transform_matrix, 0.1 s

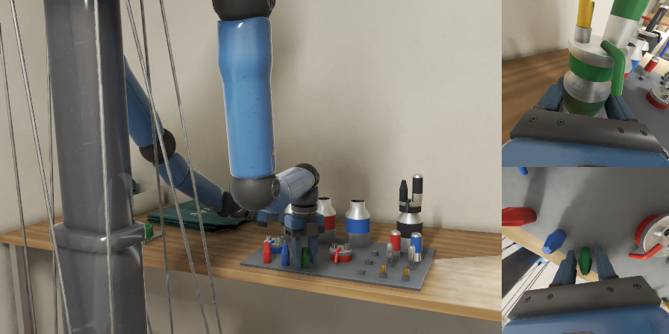R 420 -176 870, 0 0 -100, 79 -62 0, 36. L 649 -29 916, 65 -71 -26, -74 -68 1, 71. Base. Camera -775 -730 1338, 85 51 -16, 51 -86 -3
right matrix: 0.619 0.785 0.000 0.420 0.785 -0.619 0.004 -0.176 0.003 -0.003 -1.000 0.870; gripper: 0.036
left matrix: 0.181 -0.736 0.652 0.649 -0.186 -0.676 -0.713 -0.029 0.966 0.008 -0.260 0.916; gripper: 0.071
base: 0.000 0.000 0.000

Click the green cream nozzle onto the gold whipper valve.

right matrix: 0.619 0.785 0.001 0.420 0.785 -0.619 0.004 -0.176 0.003 -0.002 -1.000 0.870; gripper: 0.011
left matrix: 0.181 -0.737 0.652 0.649 -0.185 -0.676 -0.713 -0.029 0.966 0.008 -0.258 0.917; gripper: 0.060
